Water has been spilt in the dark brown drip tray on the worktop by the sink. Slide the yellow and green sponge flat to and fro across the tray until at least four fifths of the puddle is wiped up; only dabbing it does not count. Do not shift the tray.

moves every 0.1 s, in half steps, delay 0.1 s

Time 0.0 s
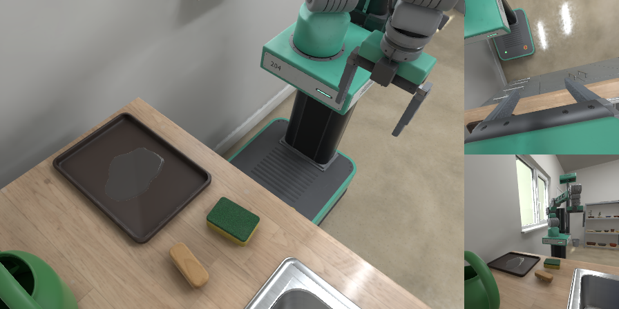C553 R571636379500600500577500436110e571577469

hold
R491504495
R479508488497498503500
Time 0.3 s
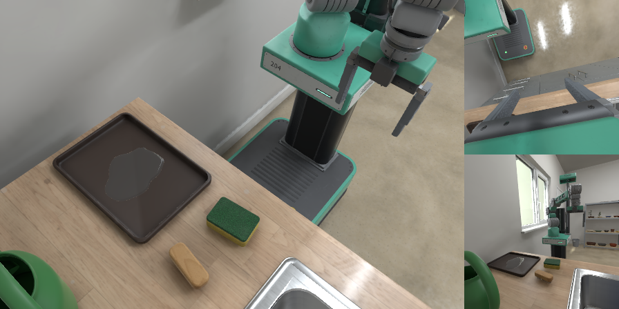C553 R571636378500600500577500436110e571577469

R457518477493496506500
R437526468491494507500
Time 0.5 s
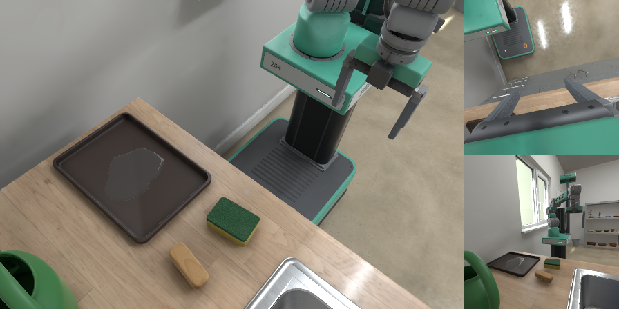C553 R569637377499600499578500437110e571577469

R422534458491494507500
R413536452489494507500
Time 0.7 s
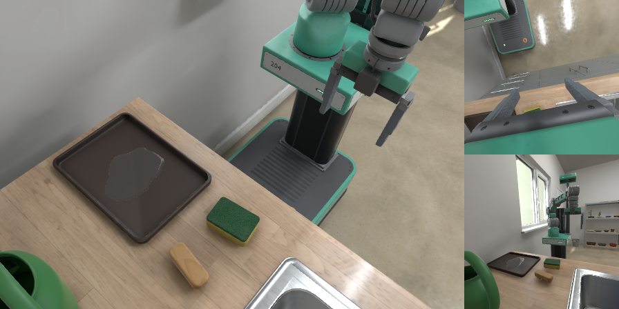C553 R562640373496600496579500439110e570576468

R411538452489494507500
R409536451488492508500
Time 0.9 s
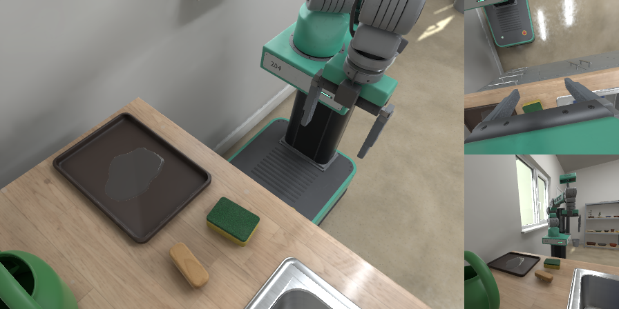C553 R553644368495600493580500440110e568578466

R410538449488492508500
R410538449488494508500
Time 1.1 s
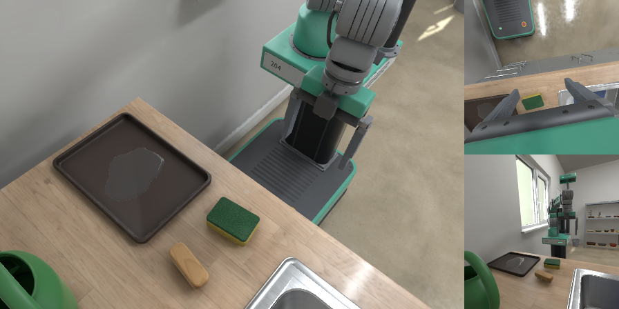C553 R544647364492599489582500443110e567580463

R409540451488494508500
R410540449488494508500
